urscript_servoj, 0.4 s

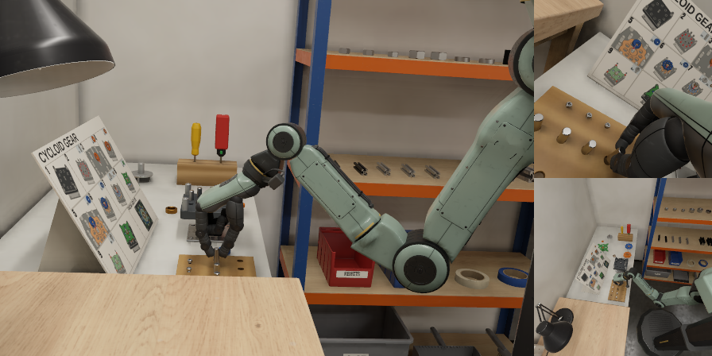R joints -53 16 115 9 -95 -11, 366 467 57, 0 0 -100, 37 93 0, 0, tips 19 44 148, 22 70 150, 8 52 83, -13 48 73. Torso joints 538. Base. Camera -629 715 487, 91 -31 -26, -31 -95 7
servoj([-0.9269, 0.2808, 2.0030, 0.1611, -1.6548, -0.2003])
rq_move(255)
set_thumb([0.019, 0.044, 0.148])
set_index([0.022, 0.070, 0.150])
set_middle([0.008, 0.052, 0.083])
set_ring([-0.013, 0.048, 0.073])
set_torso([0.538])
set_base([0.000, 0.000, 0.0000])

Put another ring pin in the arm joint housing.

servoj([-0.8571, 0.4324, 1.9739, 0.2063, -1.7872, -0.2267])
set_thumb([0.021, 0.058, 0.144])
set_index([0.024, 0.057, 0.145])
set_middle([0.008, 0.052, 0.077])
set_ring([-0.013, 0.050, 0.069])
set_base([0.000, 0.000, 0.0004])
